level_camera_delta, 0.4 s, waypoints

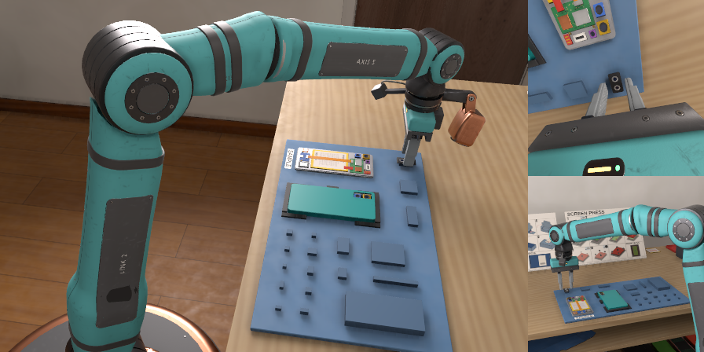R 317 630 841, 0 100 0, 15 0 99, 32. Camera 666, 1 64 77, 100 -2 0

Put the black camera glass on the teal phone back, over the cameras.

R500508501500500500494
